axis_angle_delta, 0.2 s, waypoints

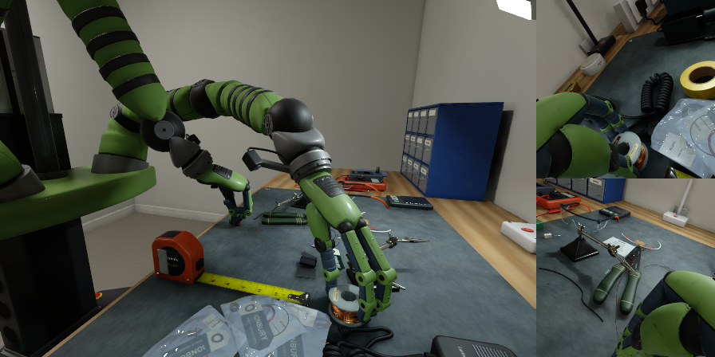R 582 1 18, -7 30 -95, 97 26 1, 0, tips 17 38 146, 16 50 143, 6 34 81. L 814 -178 23, 4 -3 -100, -76 64 -5, 40, tips 17 -48 146, 25 -105 144, 7 -101 145. Camera 822 -490 244, -29 93 -23, 95 30 0

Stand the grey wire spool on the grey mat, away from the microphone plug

right position: -0.1 0.1 -0.3; rotation: -0.43 0.90 0.10 0.3; thumb: -0.1 0.5 0.0; index: 0.0 0.1 0.0; middle: 0.0 0.0 -0.1
left position: 0.0 0.0 0.3; rotation: 0.44 0.11 -0.89 0.1; gripper: 2.5; thumb: 0.1 -1.3 -0.3; index: -0.1 0.5 0.1; middle: 0.0 0.7 0.0
